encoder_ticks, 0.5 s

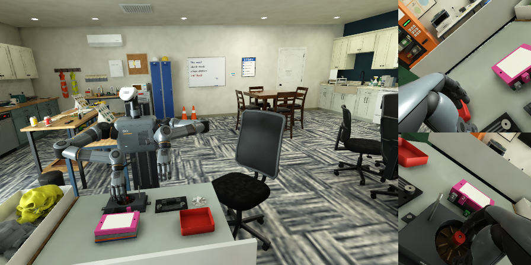R joints 66 56 -78 124 37 -75 94, 543 -36 859, 1 9 -100, 100 -2 1, 40, tips 16 20 123, 27 80 125, 6 74 124, -15 74 121. L joints 71 74 -61 117 63 -72 62, 619 185 992, 1 0 -100, -100 2 -1, 37, tips 17 -20 124, 26 -73 125, 6 -74 124, -15 -74 121. Torso joints 561. Base. Camera 1587 237 1491, -95 14 -28, 15 99 -4
2803,2681,1164,3463,2468,1196,3115,40,16,20,123,27,80,125,6,74,124,-15,74,121,2854,2891,1351,3376,2766,1234,2754,37,17,-20,124,26,-73,125,6,-74,124,-15,-74,121,561,0,0,2048

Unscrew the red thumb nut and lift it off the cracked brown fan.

2845,2580,1146,3410,2478,1160,3146,35,16,20,123,26,72,124,6,71,124,-15,74,121,2855,2893,1353,3378,2768,1233,2753,37,17,-20,124,26,-74,125,6,-73,124,-15,-74,121,560,0,0,2048
